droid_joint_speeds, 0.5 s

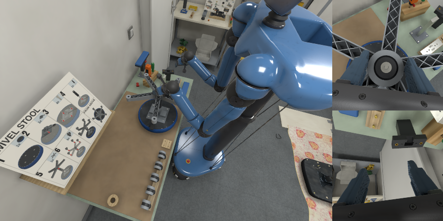R joints 23 -13 130 -23 -91 37, 364 -429 263, 23 -52 -82, 91 41 0, 72. L joints -24 1 129 15 -93 162, 458 -18 341, 44 -48 -76, -74 -67 0, 67. Torso joints 750. Base. Camera 310 678 1129, 7 -57 -82, -97 -22 7

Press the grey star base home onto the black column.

[0.00, -0.01, 0.02, 0.00, 0.00, 0.00, 0.23, 0.01, 0.00, 0.09, 0.01, -0.04, 0.01, 0.40, -0.001, 0.000, 0.000, 0.000]
